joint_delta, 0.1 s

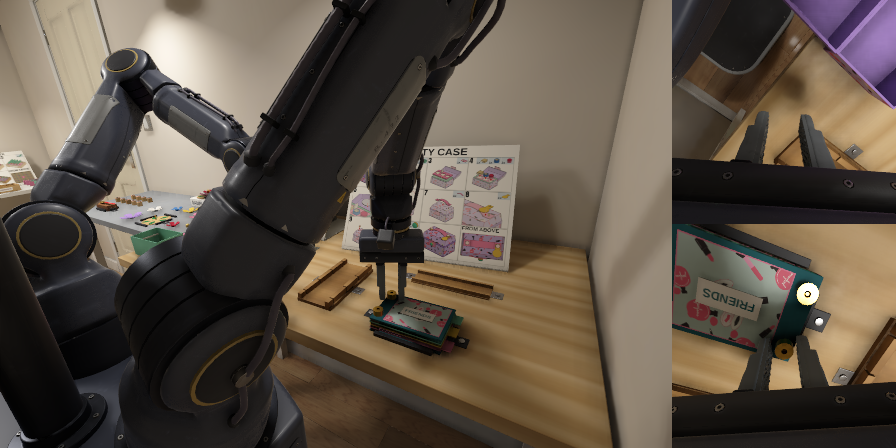R joints 13 31 19 112 -42 48 -170, 420 -208 41, 0 0 -100, -42 91 0, 24. L joints -5 43 48 118 -51 62 -148, 304 -7 85, 0 0 -100, 82 57 0, 30. Torso joints 465. Base. Camera -58 -430 369, 77 54 -33, 55 -83 -7

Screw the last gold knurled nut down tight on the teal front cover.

R500500500500500500501489 B500500500
